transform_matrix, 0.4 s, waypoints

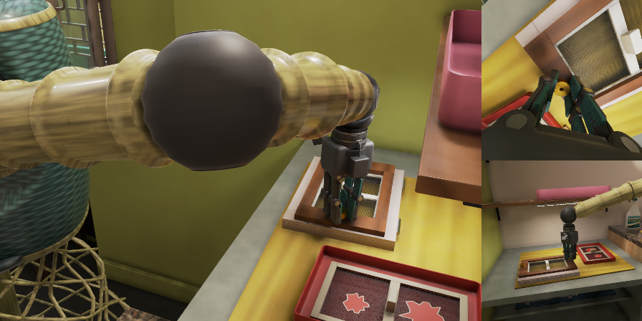R 707 -142 69, 0 0 -100, 96 27 0, 23. Camera 456 -902 564, 7 89 -45, 100 -7 0
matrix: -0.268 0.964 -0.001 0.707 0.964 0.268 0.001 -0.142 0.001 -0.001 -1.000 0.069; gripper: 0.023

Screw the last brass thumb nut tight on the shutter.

matrix: 0.547 0.837 0.000 0.706 0.837 -0.547 0.002 -0.142 0.002 -0.002 -1.000 0.069; gripper: 0.013
